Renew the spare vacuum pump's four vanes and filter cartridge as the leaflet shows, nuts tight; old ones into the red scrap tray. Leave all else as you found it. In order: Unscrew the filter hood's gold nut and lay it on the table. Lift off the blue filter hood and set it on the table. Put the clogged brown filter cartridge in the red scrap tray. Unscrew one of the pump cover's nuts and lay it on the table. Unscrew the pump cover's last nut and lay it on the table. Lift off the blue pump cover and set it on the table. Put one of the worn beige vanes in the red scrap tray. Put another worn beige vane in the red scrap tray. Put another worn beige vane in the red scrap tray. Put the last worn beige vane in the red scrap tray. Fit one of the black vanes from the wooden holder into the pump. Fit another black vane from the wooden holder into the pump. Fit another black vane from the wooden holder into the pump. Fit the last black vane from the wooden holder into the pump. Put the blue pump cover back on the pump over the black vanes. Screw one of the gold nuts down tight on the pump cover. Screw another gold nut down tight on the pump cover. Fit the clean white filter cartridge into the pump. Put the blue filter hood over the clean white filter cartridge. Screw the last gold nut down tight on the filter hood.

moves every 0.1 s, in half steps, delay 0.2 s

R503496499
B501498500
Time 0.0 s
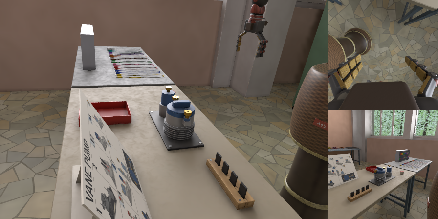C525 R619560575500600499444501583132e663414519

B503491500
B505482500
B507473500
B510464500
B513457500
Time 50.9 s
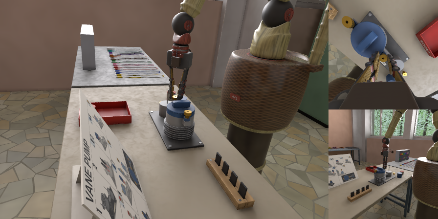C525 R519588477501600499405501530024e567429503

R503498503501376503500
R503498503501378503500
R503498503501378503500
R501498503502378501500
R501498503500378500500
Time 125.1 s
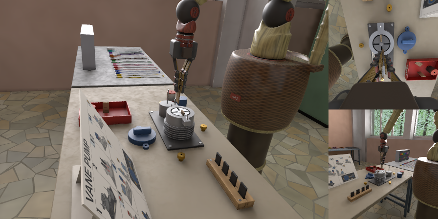C525 R519575469499600499404499472004e575423501

R388528562
R388532562
R394530564
R396530563
R394530562
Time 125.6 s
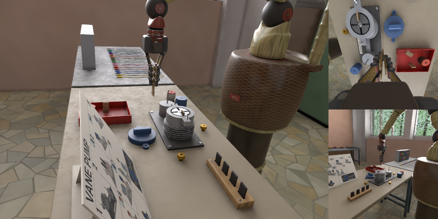C525 R492578483501600499404501472004e561429508

R393532561
R391534560
R398540557
R426566542
R456590526
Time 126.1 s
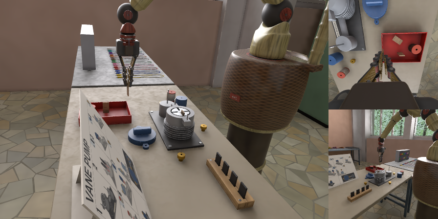C525 R463587499501600499404501472004e542445515

R483592511
R497576501
R504552500
R504534500
R503514499
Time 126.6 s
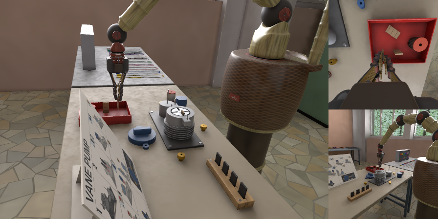C525 R454608504501600499404500472004e531464517

hold
hold
R503498499500500500512
hold
hold
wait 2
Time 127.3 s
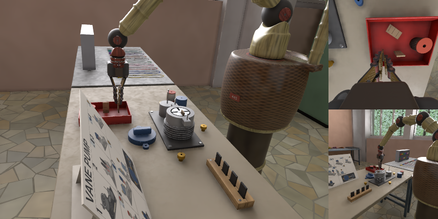C525 R454611504500600499404500472004e529468517

hold
R504492501
R504474501
R508452497
R529434481
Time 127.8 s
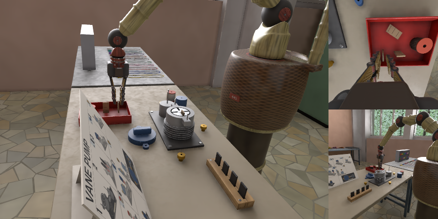C525 R454610504500600499404500472018e529467517

R558432462
R580444443
R594460434
R600470431
R598470431
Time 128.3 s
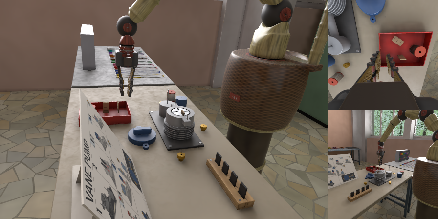C525 R467596495499600499404499472018e538452514

R598470431
R600470431
R601470432
R600470431
R598472431
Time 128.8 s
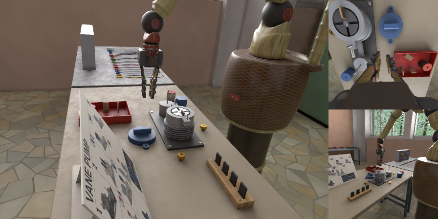C525 R493589477499600500404499472018e554439504

R600474431
R600478431
R594486434
R568520453
R537554476
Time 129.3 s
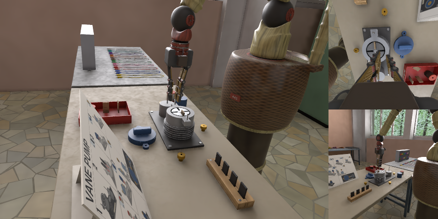C525 R519583458499600500404499472018e570429495

R514562492
R501544498498500499482
R499520502
hold
hold
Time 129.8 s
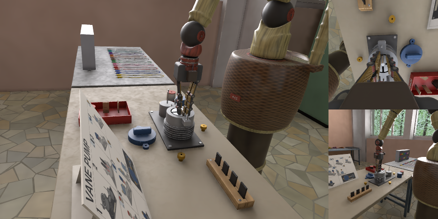C525 R526594453500600500404500472018e570435488

hold
hold
hold
hold
hold
